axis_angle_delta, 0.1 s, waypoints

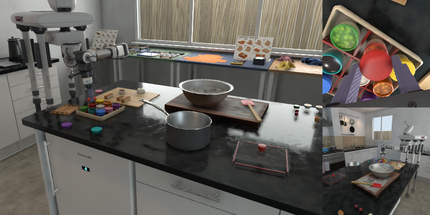R 688 -147 76, 6 9 -99, -87 49 -1, 47. Base. Camera 1966 -871 557, -66 66 -36, 71 71 0

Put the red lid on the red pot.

position: -0.2 -0.5 -1.0; rotation: -0.09 0.12 -0.99 1.5; gripper: 3.8
base: 0.0 0.0 0.0
